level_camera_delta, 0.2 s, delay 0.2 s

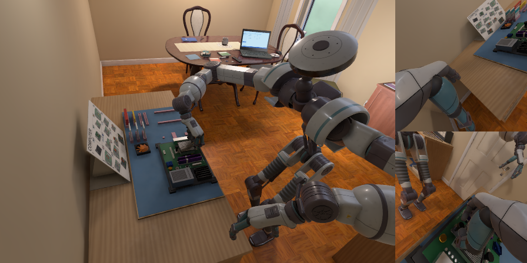R 57 865 955, 0 100 0, 62 0 -79, 10, tips 21 37 133, 26 80 136, 9 54 84. L 254 713 365, 1 100 -1, 100 -1 -1, 119, tips 22 14 152, 30 -130 154, 6 -130 154. Base. Camera 949, 5 63 78, 100 -9 0

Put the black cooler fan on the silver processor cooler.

R500484500500500500499t502501500i500499499m500500507 L500500500500500500500 B500500500
